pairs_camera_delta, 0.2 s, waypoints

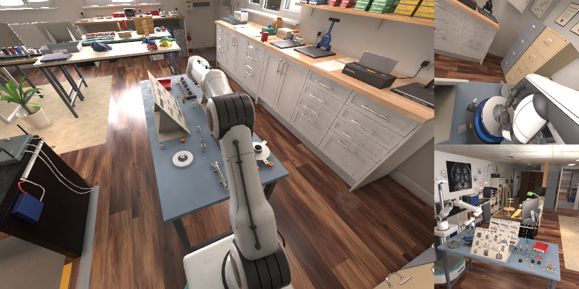R 52 -126 877, 0 70 71, 96 20 -20, 3, tips 25 49 155, 26 85 157, 9 62 105, -14 57 93, -31 55 85. Base. Head -22 45. Camera 689, 0 -71 -71

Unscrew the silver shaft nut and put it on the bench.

position x=+0 y=+1 z=+1 rotation rx=-0.5 ry=+9.7 rz=+9.6 grip=+1 thumb thumb_x=+0 thumb_y=+0 thumb_z=+0 index index_x=+0 index_y=-1 index_z=+0 middle middle_x=+0 middle_y=+0 middle_z=+0 ring ring_x=+0 ring_y=+0 ring_z=+0 little little_x=+0 little_y=+0 little_z=+0 | base forward=+0 left=+0 turn_left=+0.0
